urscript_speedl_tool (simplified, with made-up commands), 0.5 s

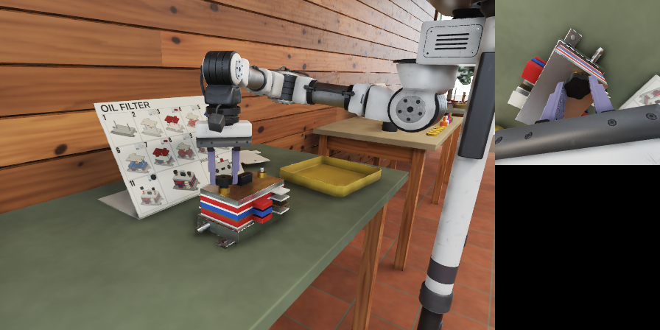R -47 220 632, 0 100 0, -99 0 -16, 35. Base. Camera 346, 0 29 96, 100 -2 0

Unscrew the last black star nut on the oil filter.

speedl(in_tool([0.000, 0.000, -0.001, -0.02, -0.01, -2.07]), a=5)
rq_move(198)
set_base([0.000, 0.000, 0.000])
